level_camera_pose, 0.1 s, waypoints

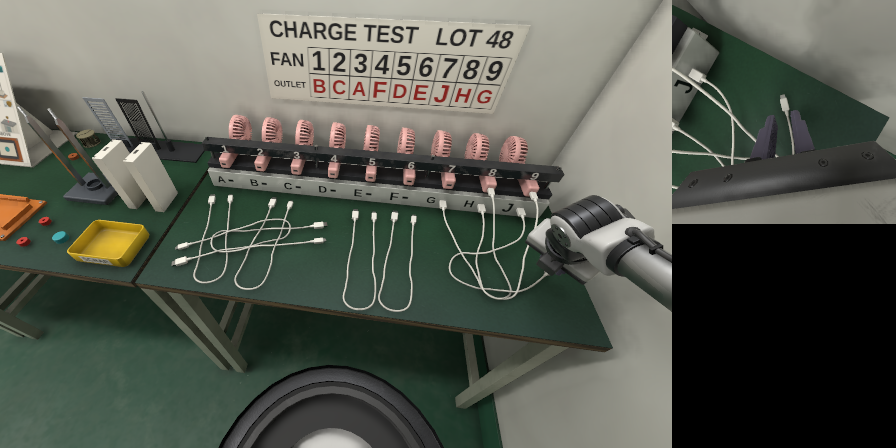R 440 509 337, 41 87 28, 56 1 -83, 21. Base. Camera 1343, 0 75 66, 100 0 0
R610627334541587528556501417021 B500500500

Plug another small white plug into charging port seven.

R614634337541587528556501417021
